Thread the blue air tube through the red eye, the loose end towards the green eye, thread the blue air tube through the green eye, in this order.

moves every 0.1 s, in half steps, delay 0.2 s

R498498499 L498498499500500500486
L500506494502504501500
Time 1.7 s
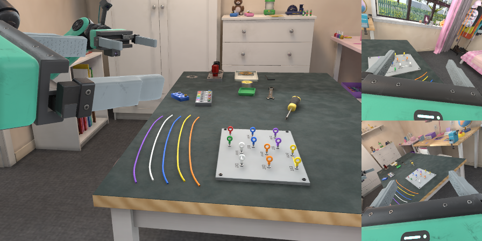C520 R487513330567513573570520432110e400576257 L475525468576509436436494423110e357573490

L505518486507512502477
L508530477513522503500
L509540471518528505486
L511546466519530507500
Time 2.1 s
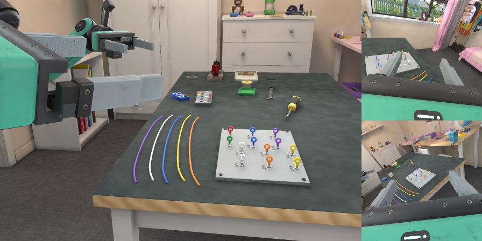C520 R487513330567513573570520432110e400576257 L476528466572512432432496427081e359573491

L511550464521532507486
L512552461521532507500
L512552461521532507485
L512554461521532507500
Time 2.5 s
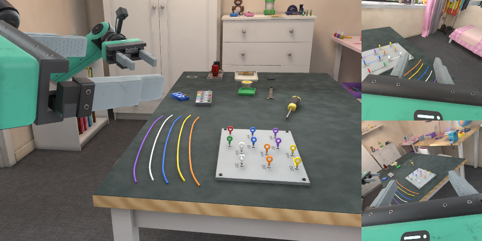C520 R487513330567513573570520432110e400576257 L479538459555524420417501444053e366569498

L512556461521532507486
L512560461521532507500
L514560461521532507500
L514564459521532507500
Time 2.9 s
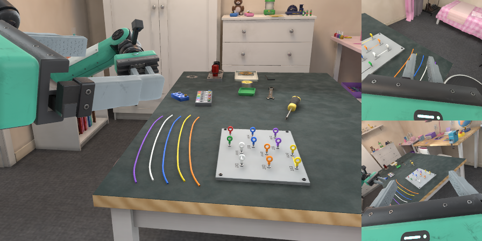C520 R487513330567513573570520432110e400576257 L482550451534539414407503465024e376564507

L514568459519532507500
L514568461516528506500
L513566465516522504500
L511558470511516503500
